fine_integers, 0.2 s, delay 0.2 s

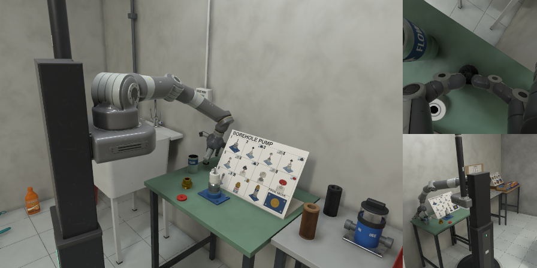R 658 339 43, -20 27 -94, 77 63 2, 8, tips 0 -19 158, 30 115 166, 0 13 160, -30 115 165. Base. Camera -174 -838 659, 53 79 -30, 84 -55 4
65753,33884,4287,-12040,-25625,-2399,816,0,-1890,15829,3034,11456,16555,0,1255,16015,-3034,11514,16486,0,0,0

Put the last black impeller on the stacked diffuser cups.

65201,33294,14626,-13035,-25258,-2462,0,0,-1579,15650,3034,10728,17086,0,680,15730,-3034,10518,17171,1,1,0
